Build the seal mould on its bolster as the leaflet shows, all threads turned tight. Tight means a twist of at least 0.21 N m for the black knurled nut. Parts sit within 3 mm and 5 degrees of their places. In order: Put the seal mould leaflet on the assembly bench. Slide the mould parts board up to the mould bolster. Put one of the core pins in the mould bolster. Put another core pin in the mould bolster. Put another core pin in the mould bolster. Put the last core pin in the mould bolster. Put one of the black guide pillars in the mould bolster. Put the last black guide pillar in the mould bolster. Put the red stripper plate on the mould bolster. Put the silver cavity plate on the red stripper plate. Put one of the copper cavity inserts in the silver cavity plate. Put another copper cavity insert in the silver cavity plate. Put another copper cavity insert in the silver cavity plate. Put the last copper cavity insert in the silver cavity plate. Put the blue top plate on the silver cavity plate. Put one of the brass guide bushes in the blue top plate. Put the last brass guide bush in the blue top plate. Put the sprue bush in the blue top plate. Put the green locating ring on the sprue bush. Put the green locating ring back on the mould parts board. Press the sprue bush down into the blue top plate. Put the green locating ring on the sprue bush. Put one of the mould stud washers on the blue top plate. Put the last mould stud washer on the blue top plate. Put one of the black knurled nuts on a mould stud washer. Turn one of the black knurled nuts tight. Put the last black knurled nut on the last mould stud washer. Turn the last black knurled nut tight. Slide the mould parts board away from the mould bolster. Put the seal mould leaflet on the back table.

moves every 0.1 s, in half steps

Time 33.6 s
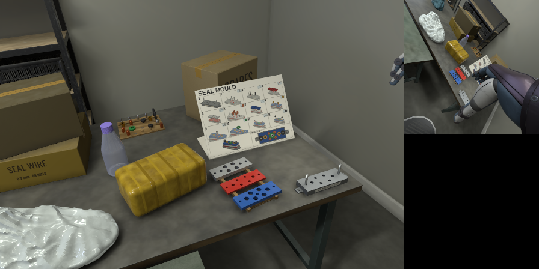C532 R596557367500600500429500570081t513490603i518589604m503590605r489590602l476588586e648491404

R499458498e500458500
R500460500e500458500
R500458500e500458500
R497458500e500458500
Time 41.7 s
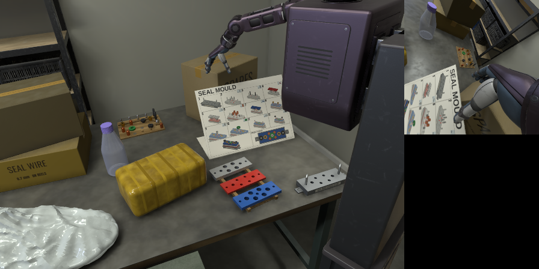C532 R512603538511599496413511549081t513490603i518589604m503590605r489590602l476588586e585542499

R586472535471566475500e495452497
R573468525476556478500e495450497
R557466518482548484500e495462497
R538472508487536487500
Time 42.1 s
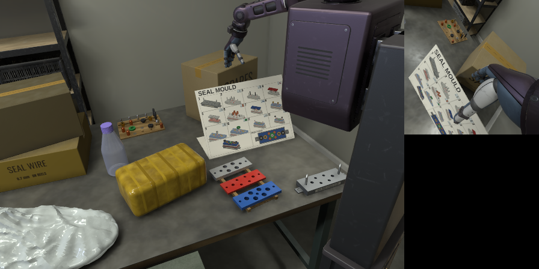C532 R528598543518594471443535575081t513490603i518589604m503590605r489590602l476588586e585534498

R520476502493524488500
R509482498495516491500
R502490496499508496500
R499494496
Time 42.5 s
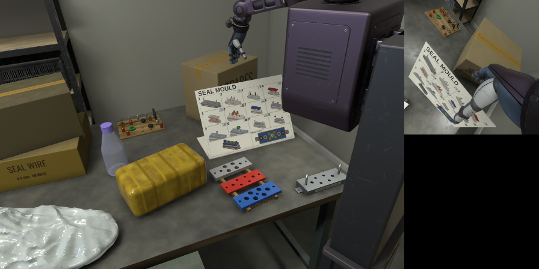C532 R531595543519591464456541580081t513490603i518589604m503590605r489590602l476588586e584532498

hold
hold
hold
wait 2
R499498493
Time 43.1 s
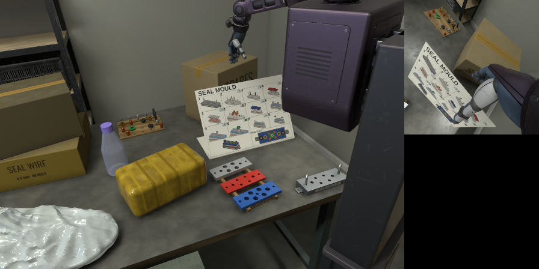C532 R531594543520591464456541580081t513490603i518589604m503590605r489590602l476588586e584532498

hold
hold
R500496497
hold
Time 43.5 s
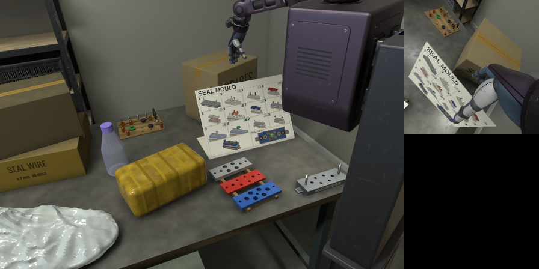C532 R531594543520591464456541580081t513490603i518589604m503590605r489590602l476588586e584532498

Rt500501500i500499500m500499500r500499500l500499500
R500506500t500507502i500497501m500498500r500497500l500498501
R498516504t500525504i500488503m500492501r500495500l500497502
R496522508t500504501i500496501m500499500r500496500
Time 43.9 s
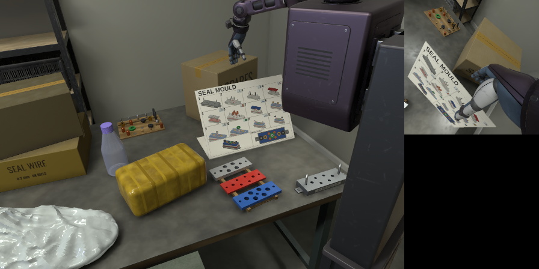C532 R531596544520591464456541580075t513498606i518585606m503587605r490587602l476586587e583533498

R498526510t500514501i500491501m500497500r500495500l500496502
R498526510t500493498i500500499m500496500r500496500
R498526510t500496498i500499499m500496500r500496500l500497501
R498524510t500495498i500500499m500496500r500496500l500499500
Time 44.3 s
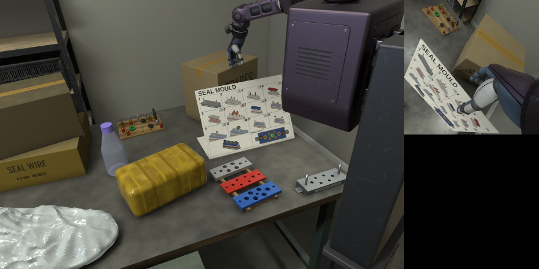C532 R530601546520591464456541580067t513501605i518579606m503582606r490581602l476582589e580537498

R498524510i500500499m500500499r500496500l500497502
R498524510t500514501i500493501m500495500r500495500l500496502
R498524510500502500500t500505500i500495500m500495500r500495500l501495502
R498524510t500504500m500495500r500495500l501495502
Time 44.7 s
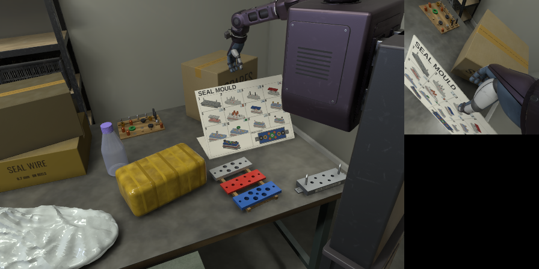C532 R530607549519591464456541580055t513508605i518574606m503578605r490576602l477578591e576541498

R498526510t500500499i500498499m500495500r500495500l500495501
R499524508t500502500i500496500m500495500r500495500l500495501
R500524503t500503500i500495500m500495500r500495500l500495500
R502528499t500503500m500495500r500497500
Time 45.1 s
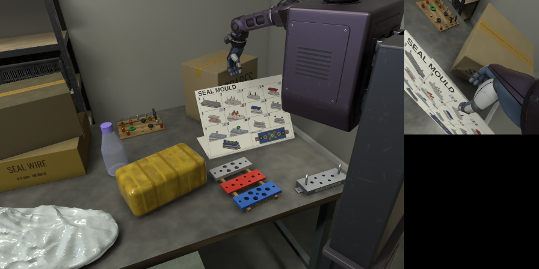C532 R529612551519591464457541580049t513509605i518570605m503572605r490569602l477571592e572546497

R502534496t500509500i500496500m500498500r500497500l500498500
R502538490t501522496i500489499m500494499l500499500
R504536483t501510499i500494500m500496500r500496500l500497500
R506528482t502519495i500487498m500490499l500497500
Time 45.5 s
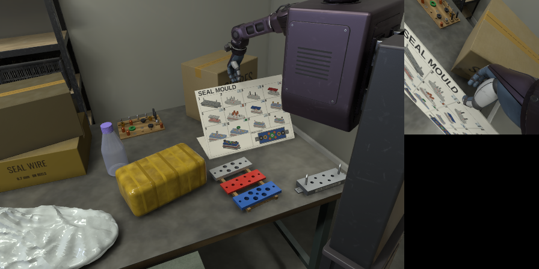C532 R530620550519591464457541580026t513525603i518561605m504566605r490566602l477568592e572550497

R506524482t499493501i500500501m500499500r500499500l500500499
R506520485t499493501i500501500m500501500r500496500l500496500e507498502
R504518486t499489503i500504501m500499501e508502501
R501512489i500502500e506502501
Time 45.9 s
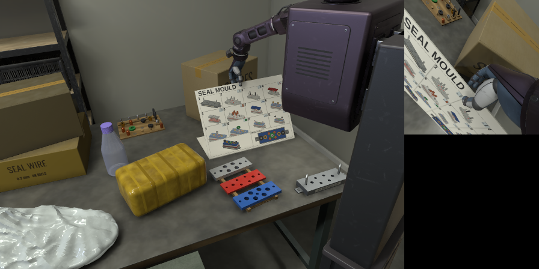C532 R531624548519591464457541580028t513521603i518559605m504564605r490563602l477565592e574551497

Rm500497500
R501500494t500499500
hold
R500498497
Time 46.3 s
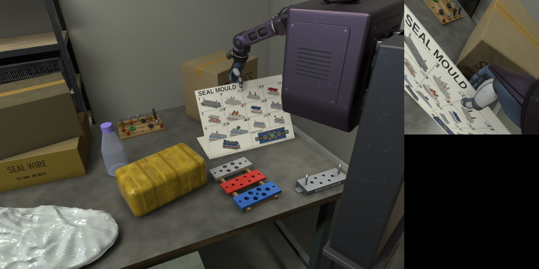C532 R531626547519591464457541580030t513518605i518561605m504561605r490561602l477563592e575551497

Rt500502500i500499500m500499500r500499500l500499500
Rt500505500i500495500m500495500r500495500l500496500
Rt500505500l500496500
Rt500505500i500495500m500495500r500495500l500496500
Rt500504500i500495500m500495500r500495500l500495500
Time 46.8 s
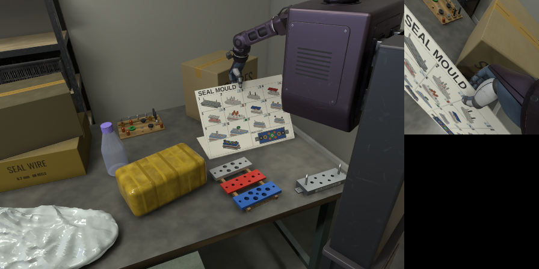C532 R531626547519591464457541580020t513523605i518556605m504556605r490556602l477559592e574551497

Rt500504500i500495500m500495500r500495500l500495500
Rt500504500i500495500m500495500r500495500l500495500
Rt500505500i500495500m500495500r500495500l500494500
Rt500505500i500495500m500495500r500495500l500494500
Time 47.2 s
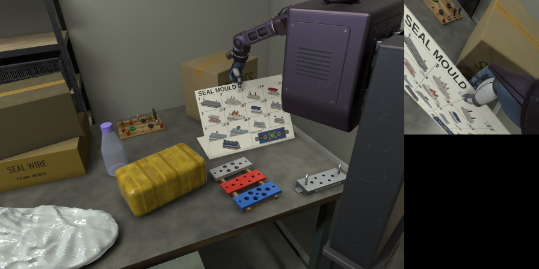C532 R531626547519591464457541580009t513528605i518550605m504550605r490550602l477552592e574551497

Rt500505500i500494500m500495500r500495500l500494500
Rt500505500i500494500m500495500r500495500l500494500
Rt500502500i500496500m500499500r500494500l500494500
Rt501515494i499493496m500498498
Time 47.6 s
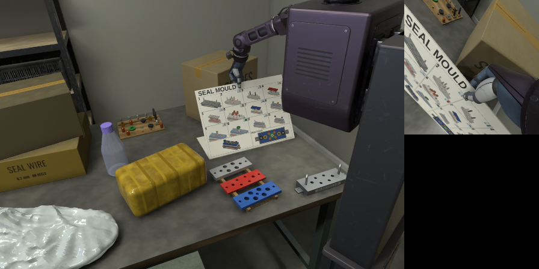C532 R531626547519591464457541580001t513531605i518545606m504544605r490543602l476545592e574551497

Rt504530484i499485492m500494496
Rt506540472i498478486m501490494
Ri500477486r501492496
Rt506538472i501474485m500488494r502491495l501498500
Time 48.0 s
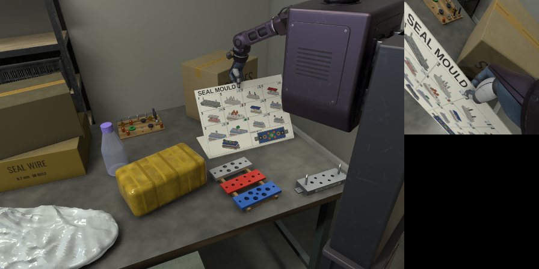C532 R531626547519591464457541580000t514536603i517545605m507544604r489542603l476543592e574551497

Rt505539471i499473484m498487493r502491495
hold
Rr501492496
R501496494503500500500t505539470
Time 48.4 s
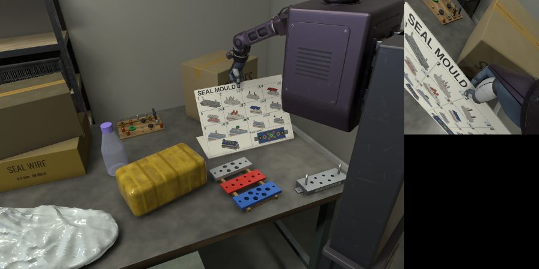C532 R531626547519591464456541580000t514535603i517545605m502543604r489541602l477541592e574551497

R504490483507500502500
R511484470511502504500
R517478457514502507500
R517476452516500510500t504538471i498473483r502491495e576468504
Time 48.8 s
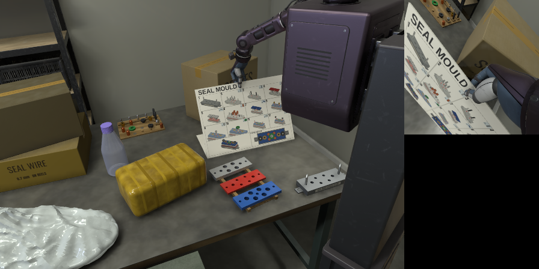C532 R533624542516594470456534583000t515536603i517545605m502543604r489541602l477541592e584544499

R516476450518500509500e578482500
R515478449518500509500e574492495
R515478449518500509500r503493497
R515480449516500510500
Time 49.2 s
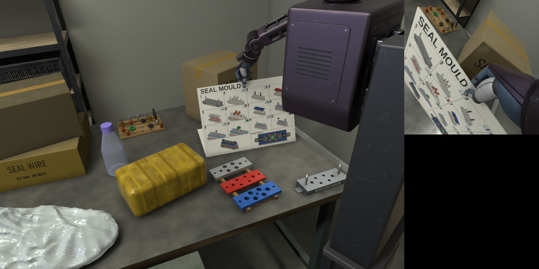C532 R536620533510598483453520586000t515536603i517545606m502542604r489539601l477541592e599542498

R511478451516500510500
R508472457514500507500
R499452467508498504500t501538472i498471482r500496497
R489434475503496500500
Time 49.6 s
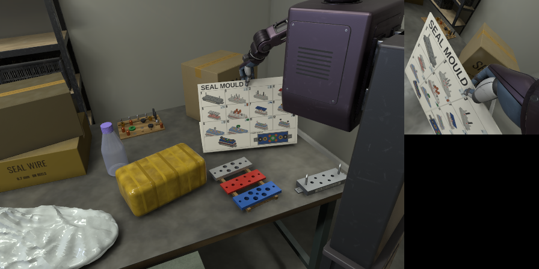C532 R537613525504600493452508587000t516536603i517546606m502541603r491537601l477541592e608540496

R485426482500494500500
R484424484
R486422486500496500500r501498499e505470496
R486424486499496498500e502464496
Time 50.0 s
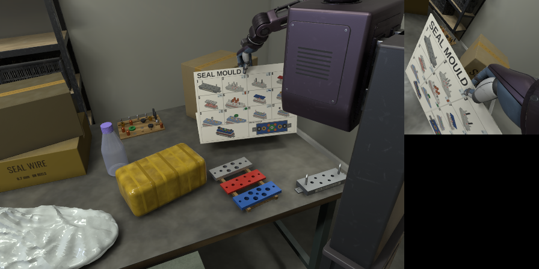C532 R535598522504600493450508586000t516536603i517546606m502541603r490537600l477541592e610535495

R486422486499496498500t500537472i498471481
R487424485500496500500
R488428486500496500500
R490436488500496500500t499537473m502490493e496470495
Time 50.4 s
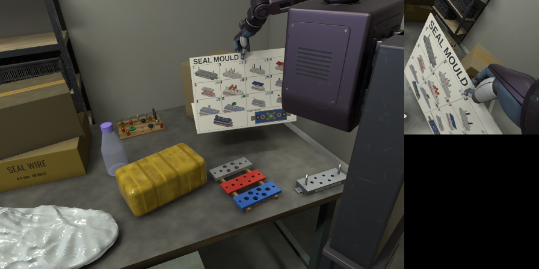C532 R532583520505600493447508584000t516536603i517546606m502541603r490537601l477541592e610529494

R489450491e496470495
R494466492500498500500
R498482494
hold
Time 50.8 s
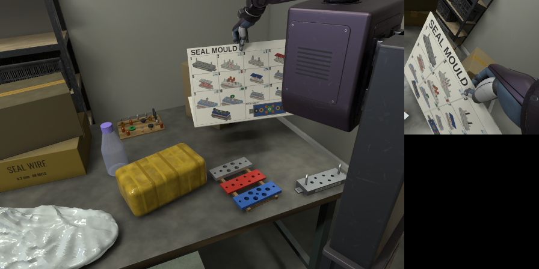C532 R531576519505600493446508583000t516536603i517546606m504541604r490537601l477541592e609525494

hold
hold
Rt498537473
B499500502
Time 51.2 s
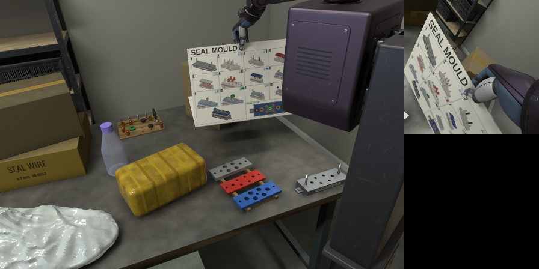C532 R531576519505600493446509584000t516536603i517546606m504541604r490537601l477541592e609525494

B497502509
B494504518
R498496494 B491506527
B488507535
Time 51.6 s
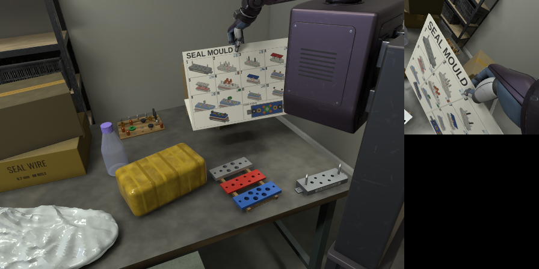C532 R525576514505600493442509581000t515536603i517546606m504542603r490537601l477541592e604525493

B485509544
B483510551
B480511558
B478512564
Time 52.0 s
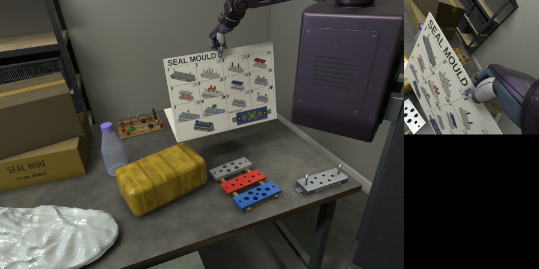C532 R507576498506600494430509571000t515536603i517546606m504542604r490537601l477541592e589525489

B476513569
B475514573
B473515577
B472515581
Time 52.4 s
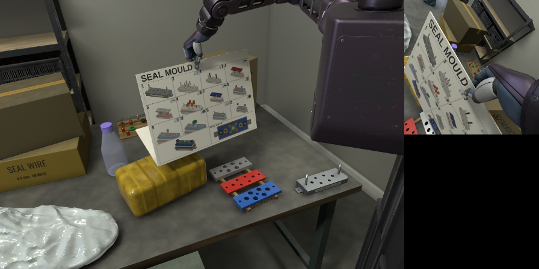C532 R487576469507600495416509554000t515536603i517546606m504542604r490537601l477541592e569525478

B472515582
B472515582
B472515582
Rt498537473i497470480r500498499 B472515581
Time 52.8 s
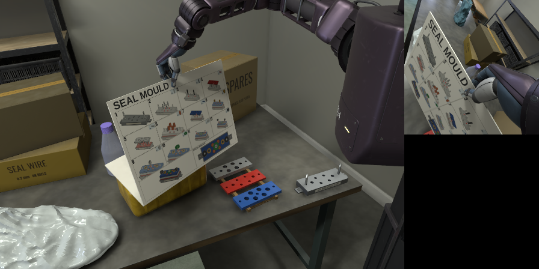C532 R472576433508600497406509532000t515536603i517546606m504542604r490537601l477541592e549525462

B473515578
B475514574
B476513570
B478512565
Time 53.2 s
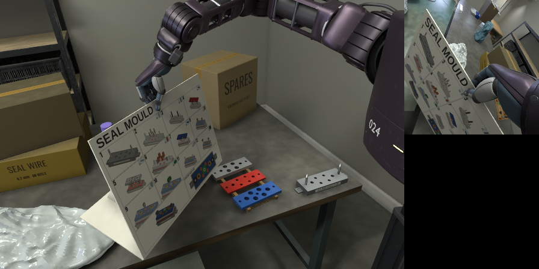C532 R466576397509600499401509510000t515536603i518546606m504542604r489538601l477541592e535525443

B480511559
B482510553
B485509545
B487508538
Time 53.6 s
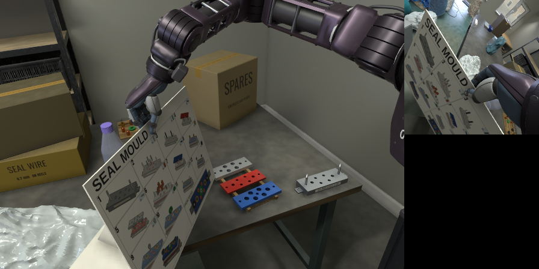C532 R467576372508600501401509494000t515536603i518546606m504542604r489538601l477541592e528525427

B490506529
B493504520
B497502511
hold
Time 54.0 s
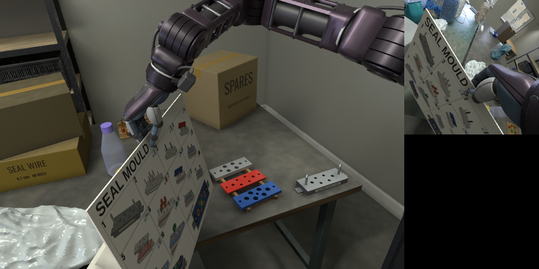C532 R469576361508600501401508487000t515536603i518546606m504542604r489538601l477541592e526525421

hold
hold
hold
hold
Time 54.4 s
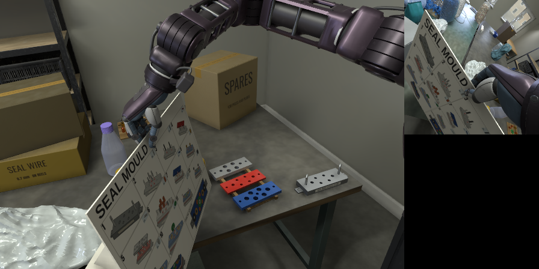C532 R469576361509600501401509487000t515536603i518546606m504542604r489538601l477541592e525525421

R505504498500494500500
R505516498500486500500
R505526498500480500500
R507532499500474500500
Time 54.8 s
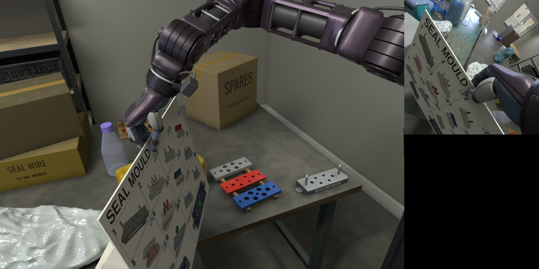C532 R469579361508600502403509479000t515536603i518546606m504542604r489538601l477541592e526527422

R508534497500472500500
R508534497500472500500
R506534496500472500500
R506536496500472500500
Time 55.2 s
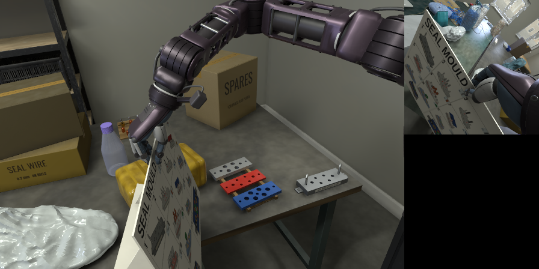C532 R470587361508600503409509460000t515536603i518546606m504542604r489538601l477541592e526531424

R506548496500476500500
R507564499500478500500
R505572498500480500500e495520498
R505572498499482502500e492522494
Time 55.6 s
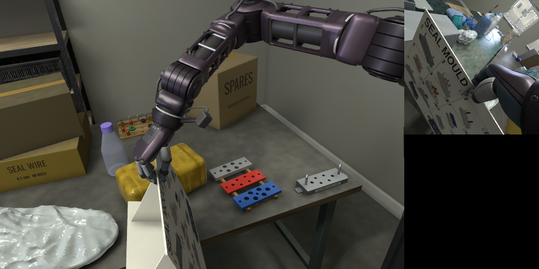C532 R471600361508600505417509445000t515536603i518546606m504542604r489538601l477541592e525535423

R503560497499486502500e492522494
R503550497500490500500e491518491
R503542497e493512492
R503540499
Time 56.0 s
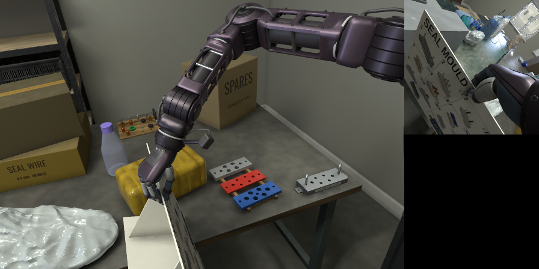C532 R471612361507600505421509439000t515536603i518546606m504542604r489538601l477541592e523539422

R495532496501500498500
R485526493502500495500
R476518491504500491500
R468512488504502486500
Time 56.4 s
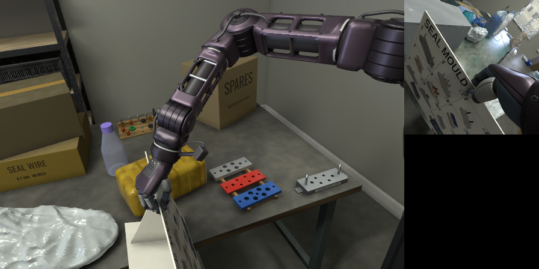C532 R469618360510599506422512439000t515536603i518546606m504542604r489538601l477541592e520541417

R466510487504502486500
R466510487504500486500
R468510488506500487500
R470508489506500487500
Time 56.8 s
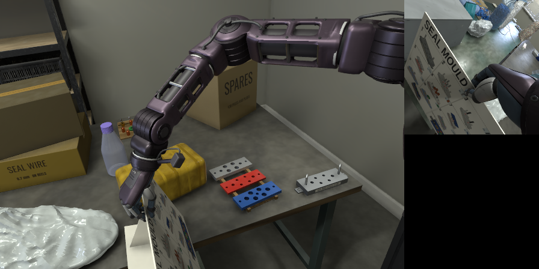C532 R462621358520598509423522440000t515536603i518546606m504542604r490538601l477541592e514543408

R472508489503500488500
R476508491502500490500
R479508493504500491500
R480508491504500491500
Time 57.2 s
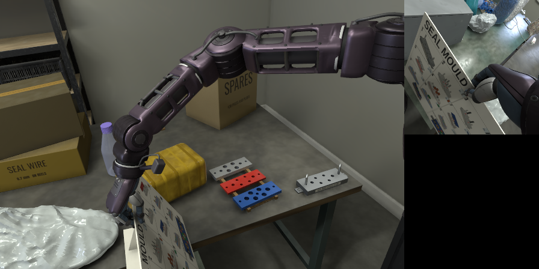C532 R455623356529595512425530441000t515536603i518546606m504542604r490538601l477541592e510547399

R480508491504500491500
R482508492503500493500
R482506492501500492500
R485506493501500492500
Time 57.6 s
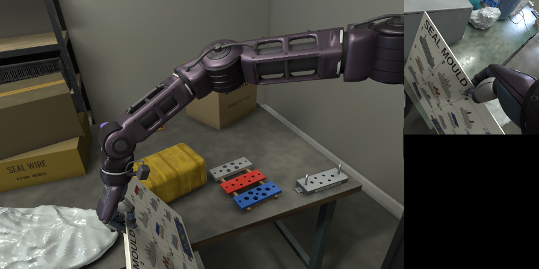C532 R451625355535593514427536441000t515536603i518546606m504542604r490538601l477541592e507552390

R492504494
hold
hold
hold
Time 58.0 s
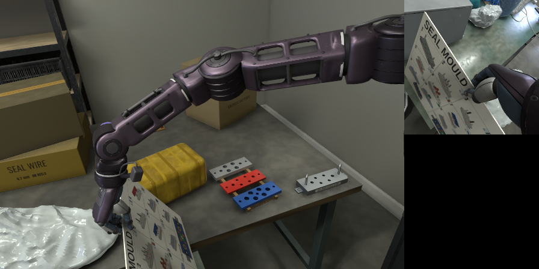C532 R450626354537592514428538442000t515536603i518545605m504542603r490538601l477541592e507554387

Rt499530481i498476486m500492495
Rt498511496i499491497m500497499r500499500
Rt500499500i500501500m500501500r500501500l500501500
Rt500497500i500503500m501503500r500504500l500503500
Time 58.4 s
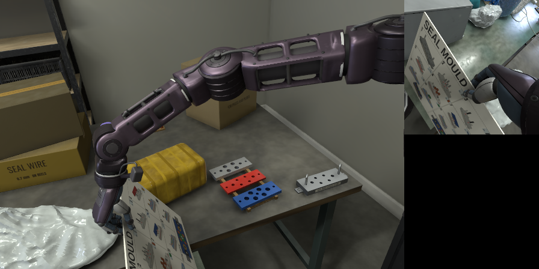C532 R450626354537592514428538442000t516533604i518547606m503542604r490538601l477541592e507554387

Rt499496499i500505500m500505500r500505500l500505500
Rt498484500i500517499m501518501r499521501l500521500
Rt497479500m501519502
Rt498485500m500514501r501514500l500515500
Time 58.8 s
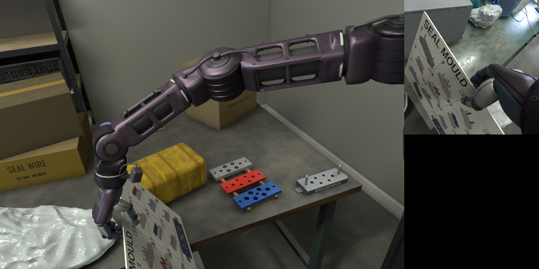C532 R449626354537592514428538442032t514516604i518562605m504560605r489557602l477560592e506554386

Rt499495500i500504500r501509500l500508499
Rm500502500
hold
R501494498
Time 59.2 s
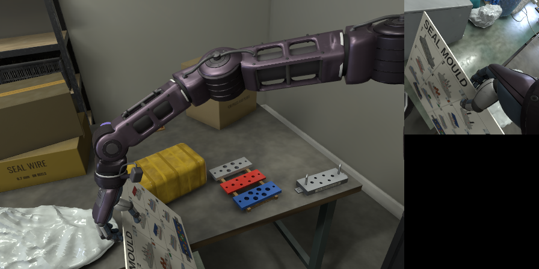C532 R449626354537592514428538442036t513515604i518564605m504563605r490563602l477566592e507554387

R499490497r500501500
R497488497
R497488497
R497488497
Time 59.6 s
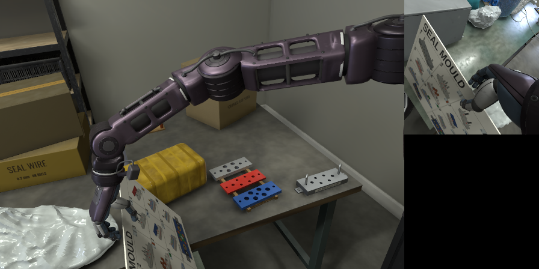C532 R448624354537592514428538442036t513515604i518564605m504563605r490564602l477566592e506553386

R497488497
R497486497
R497486497
R497488497
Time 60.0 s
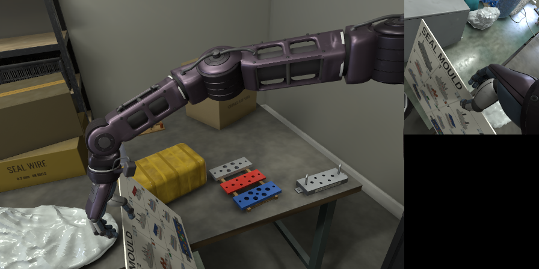C532 R447622353537592514428538442036t513515604i518564605m504563605r490564602l477566592e506552384

R497488497
R499486497
R499486497t499499500i500501500m500501500r500501500l500501500
R499488497
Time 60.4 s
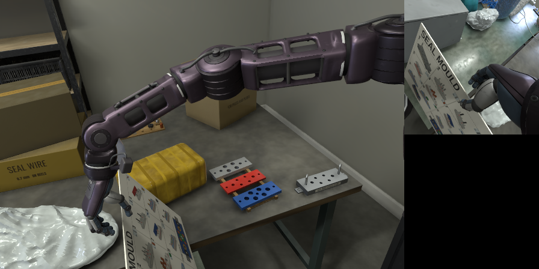C532 R446619353537592514428538442037t513515604i518564605m504564605r490565602l477566592e506552384

R499486497t500498500i500502500m500503500r500502500l500502500
R497474497r500502500l500502500e495482491
R497462497t500498500i500502500r500502500
R499458497
